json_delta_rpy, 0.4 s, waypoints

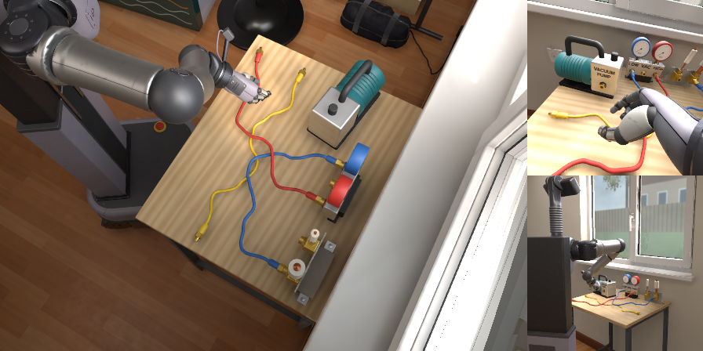R 467 -87 104, 47 40 -79, 60 -80 -5, 17, tips 13 18 104, 13 60 106, 6 36 62, -8 34 56. Base. Camera 441 -689 1101, 1 35 -94, 100 -9 -2

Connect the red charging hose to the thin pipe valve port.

{"arm": {"position": {"x": -15.9, "y": 83.6, "z": -14.0}, "rotation": {"roll": -1.9, "pitch": 2.5, "yaw": 23.3}, "thumb": {"thumb_x": 0.0, "thumb_y": -0.6, "thumb_z": -0.4}, "index": {"index_x": 0.1, "index_y": -0.2, "index_z": -0.3}, "middle": {"middle_x": 0.0, "middle_y": 0.4, "middle_z": -0.3}, "ring": {"ring_x": 0.0, "ring_y": 0.1, "ring_z": 0.3}}}
